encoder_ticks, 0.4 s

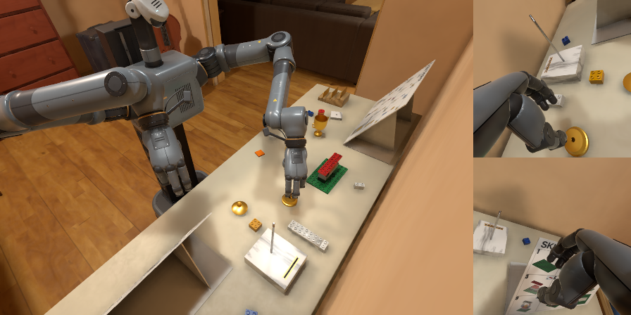R joints 116 91 -88 111 -94 86 -113, 514 -225 1066, 1 0 -100, 91 -40 1, 44, tips 17 17 123, 26 77 124, 6 77 125, -13 40 66. L joints 91 62 -93 105 86 -37 22, 632 73 866, 0 -1 -100, -72 69 -1, 47, tips 16 -15 123, 26 -79 124, 6 -78 124, -13 -40 66. Torso joints 520. Base. Camera 903 -375 1512, -54 46 -70, 69 72 -6
3364,3078,1051,3314,977,3022,766,44,17,17,123,26,77,124,6,77,125,-13,40,66,3089,2758,986,3238,3022,1629,2303,47,16,-15,123,26,-79,124,6,-78,124,-13,-40,66,520,0,0,2048

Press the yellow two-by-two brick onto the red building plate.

3366,3077,1052,3311,979,3024,764,44,17,16,123,27,77,124,6,78,124,-13,41,66,3077,2666,1041,3158,3190,1609,2030,47,16,-15,123,27,-79,124,6,-78,124,-13,-40,66,518,0,0,2048
